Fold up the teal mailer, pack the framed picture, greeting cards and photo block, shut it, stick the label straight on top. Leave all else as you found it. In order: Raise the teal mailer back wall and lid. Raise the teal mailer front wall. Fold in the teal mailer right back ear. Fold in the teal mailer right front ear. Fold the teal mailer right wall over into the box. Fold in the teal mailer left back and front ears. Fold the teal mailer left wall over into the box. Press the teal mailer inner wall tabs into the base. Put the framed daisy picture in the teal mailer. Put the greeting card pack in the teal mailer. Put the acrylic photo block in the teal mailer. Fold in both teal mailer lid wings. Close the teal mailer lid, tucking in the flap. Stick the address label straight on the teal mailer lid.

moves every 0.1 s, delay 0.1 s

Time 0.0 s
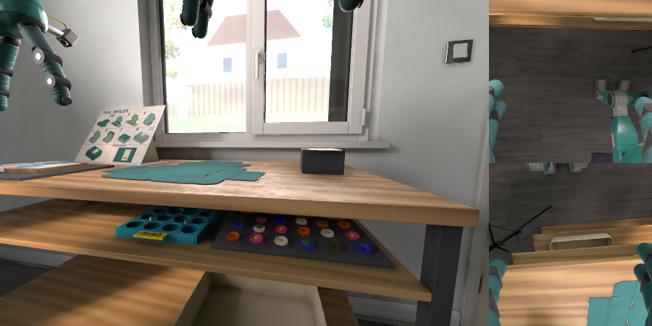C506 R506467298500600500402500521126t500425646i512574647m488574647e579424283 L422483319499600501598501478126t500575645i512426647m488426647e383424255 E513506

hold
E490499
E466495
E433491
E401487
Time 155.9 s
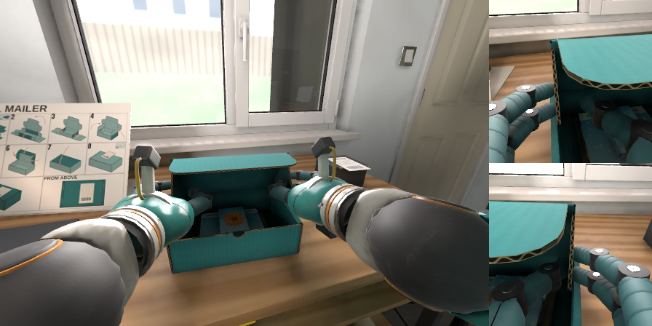C520 R522540331478524595597493524000t500493645i512508646m488506646e602534244 L474540320497525597600507502024t500519645i512477647m488479647e405533246 E500520

L493495482500514500500m500504500e471498468
L479499490500522500500i500505499e446478459
L470501495500527500500e434458459
L478500497500520499500m500499500
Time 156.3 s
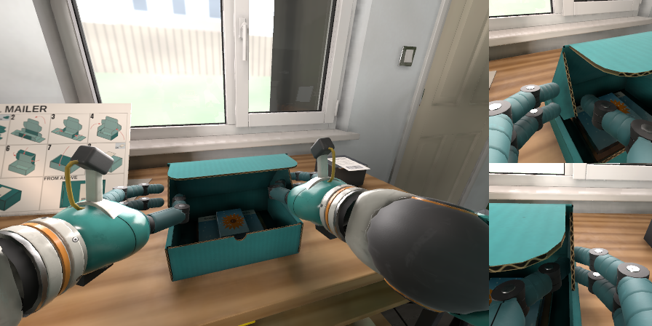C520 R521540331478524594597493525000t500493645i512508646m488507646e602534244 L469538313521525595597508476020t500519645i512482647m488483647e391531232 E500520

Lt500498500i500500501
L497501500500501500500t500495499i500499500
Lt500494499
Ri500480489m500482491 L497500501499499501500t500497499i500496500m500496500
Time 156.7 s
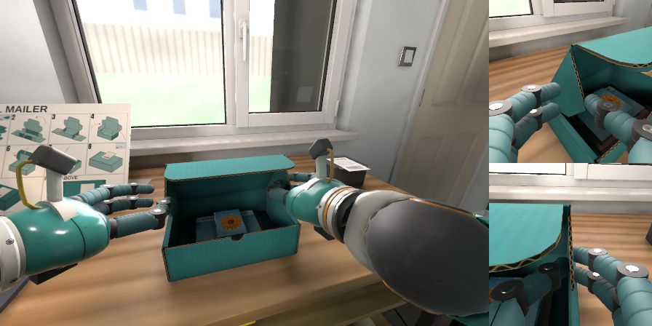C520 R521540331477524594597493525000t500493645i512507646m488507646e602534244 L466538312534524591593507464024t500523646i512482647m488482647e380522226 E500520

L491491500491498505500t500508499i500488500m500488500
L484479499482497511500t500519498i500480500m500480499
L483472498477497514500t500524499i500479500m500479500
L488470499476496515500t500516500e498444550
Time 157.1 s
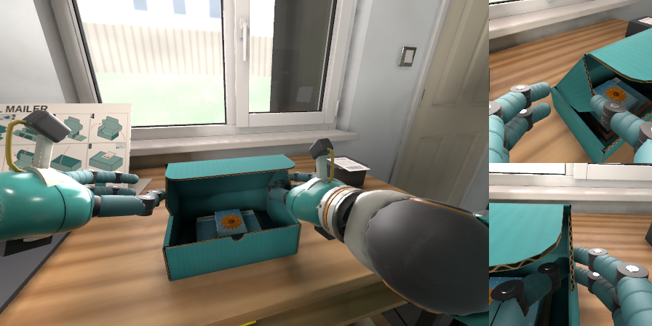C520 R521540331478524594597493525000t500493645i512507646m488507646e602534244 L461532312528542586593510465048t500533645i512468647m488469647e376512232 E500520

L493468500475496515500t500507500m500492500e510452551
L502467503474496515500e525464556
L513467508473496516500
L524471512473500515500
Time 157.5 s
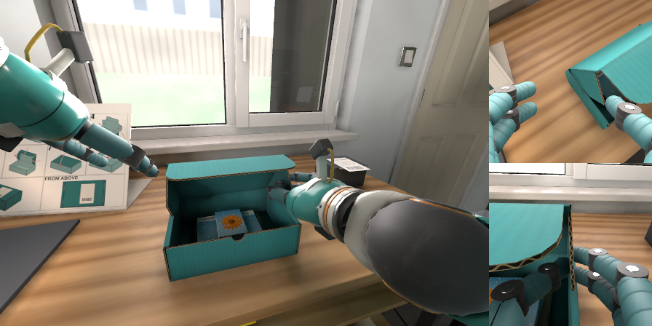C520 R521540331478524594597493525000t500493645i512507646m488507646e602534244 L460520312512574566593516466070t500544645i512458647m488458647e379493253 E500520

L533477514478511508500
L538487516483521500500
L539496517487528493500
L540503518489531488500
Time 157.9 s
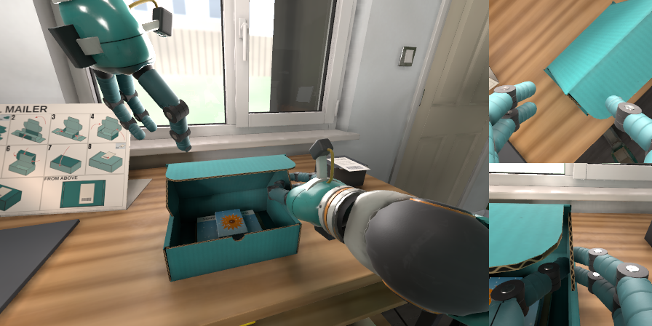C520 R521540331478524594597493525000t500493645i512507646m488507646e602534244 L474512317516591539582510443070t500544645i512458647m488457647e397484272 E500520

L539510519489533486500e522522509
L538515519490533486500
L537519518490533486500
L532520516492529487500
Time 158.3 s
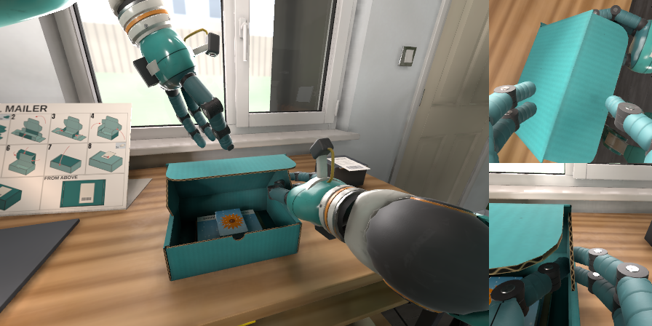C520 R521540331478525594597493525000t500493645i512507646m488507646e602534244 L491517325545589509546485412070t500544645i512458647m488457647e407491277 E500520

L519523507494517492500
L506522499
L500516495505500501500
L500510496509500502500
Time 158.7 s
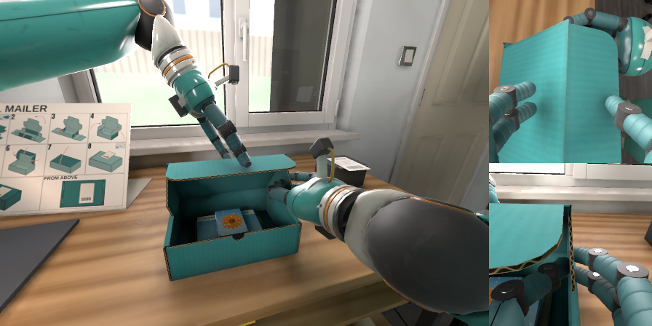C520 R521540331478525594597493525000t500493645i512507646m488507646e602534244 L498525326554584492524476406070t500544645i512458647m488457647e417497280 E500520

L500504498507500502500
hold
hold
Lt500500501
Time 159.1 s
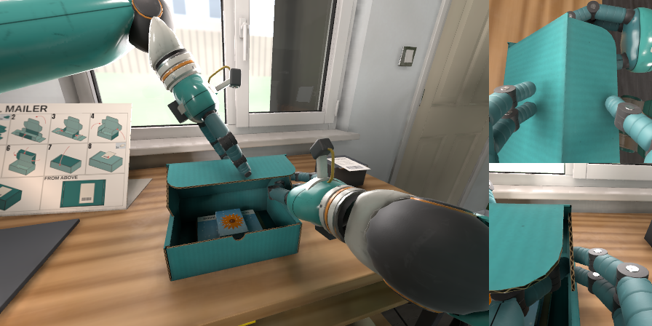C520 R521540331478525594597493525000t500493645i512507646m488507646e602534244 L498527326552585499525484404070t500544645i512458647m488457647e415498278 E500520

hold
L500501501
L500502501
Lt500499500
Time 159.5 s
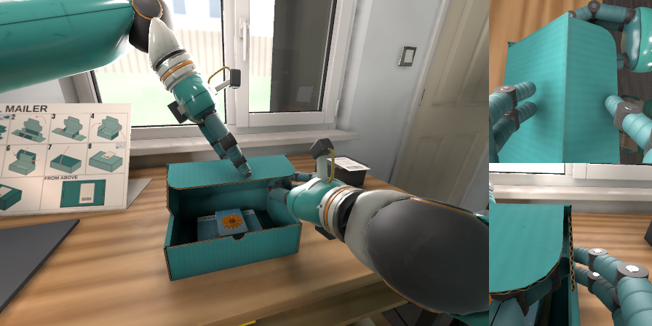C520 R521540331478525594597493525000t500493645i512507646m488507646e602534244 L498527326552585499525484404070t500544646i512458647m488457647e415498278 E500520

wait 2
Rt500521488i500482490m500484492
Rt500510495i500491496m500493497
Rt500499500i500501500m500501500 Lt500499499
Rt500498500i500502500m500502500
Rt500498500i500503500m500503500
Rt500497500i500504500m500504500
